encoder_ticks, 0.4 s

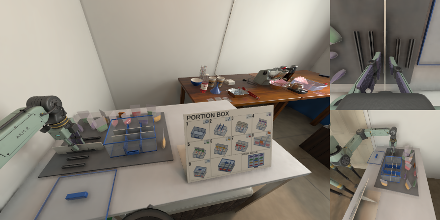R joints -75 100 86 89 -100 -94 88, 710 275 66, 0 0 -100, -98 21 0, 20. Torso joints 618. Base. Camera 238 -30 543, 75 -27 -60, -34 -94 0
1200,3183,3027,3055,914,976,3046,20,618,0,0,2048

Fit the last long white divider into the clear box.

1200,3181,3025,3056,916,974,3044,0,618,0,0,2048
